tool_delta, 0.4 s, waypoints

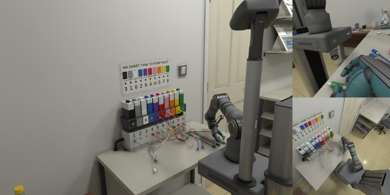R 474 676 1291, 57 60 -56, -70 0 -71, 12, tips 14 22 91, 14 57 92, 5 37 63. Base. Camera 696, -1 26 96, 100 5 0

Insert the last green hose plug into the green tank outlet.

R490500515504501496501t500499500i500498500m500499500 B500499500
